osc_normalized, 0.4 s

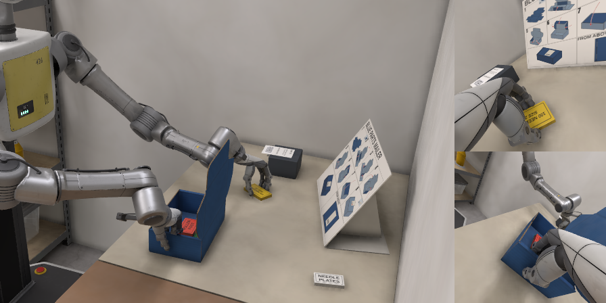R 651 -159 821, 8 11 -99, -8 99 10, 4, tips 17 40 134, 25 60 134, 6 60 134, -11 47 60. L 801 283 799, 22 -10 -97, -56 -83 -5, 47, tips 13 -18 134, 25 -81 135, 7 -82 135, -11 -82 132. Base. Camera 1142 -1299 1696, -25 87 -43, 95 30 5

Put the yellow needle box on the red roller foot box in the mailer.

[0.000, 0.000, 0.000, 0.000, 0.000, 0.000, 1.00, 0.000, 0.000, 0.000, 0.000, 0.000, 0.000, 0.000, 0.000, 0.000, 0.000, 0.000, 0.000, -0.001, -0.001, 0.208, 0.041, -0.035, 0.019, 0.44, 0.000, 0.000, 0.000, 0.000, 0.000, 0.000, 0.000, 0.000, 0.000, 0.000, 0.000, 0.000, 0.000, 0.000, 0.000]
